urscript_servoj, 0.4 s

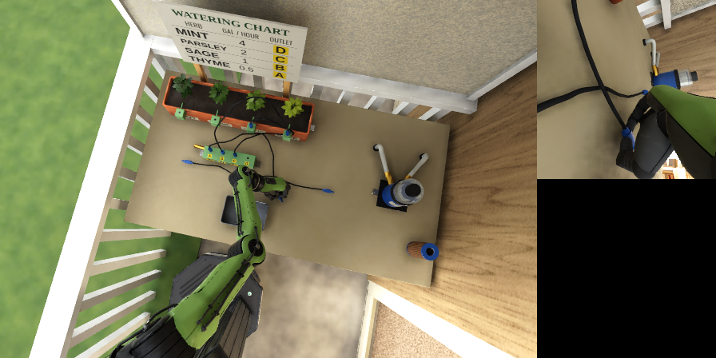R joints 4 41 54 -96 77, 207 -600 7, -59 12 -80, -27 -96 6, 2, tips 17 35 106, 19 58 108, 7 44 65, -10 41 57. Torso joints 807. Base. Camera 131 -497 1234, 13 -9 -99, -61 -79 -1
servoj([0.0704, 0.7148, 0.9369, -1.6779, 1.3367])
rq_move(250)
set_thumb([0.017, 0.035, 0.106])
set_index([0.019, 0.058, 0.108])
set_middle([0.007, 0.044, 0.065])
set_ring([-0.010, 0.041, 0.057])
set_torso([0.807])
set_base([0.000, 0.000, 0.0000])

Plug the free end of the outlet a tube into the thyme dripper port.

servoj([-0.1432, 0.7826, 1.3231, -1.8124, 1.6271])
rq_move(255)
set_thumb([0.019, 0.042, 0.102])
set_index([0.020, 0.050, 0.103])
set_middle([0.007, 0.045, 0.063])
set_ring([-0.011, 0.043, 0.055])
set_base([0.000, 0.000, -0.0002])
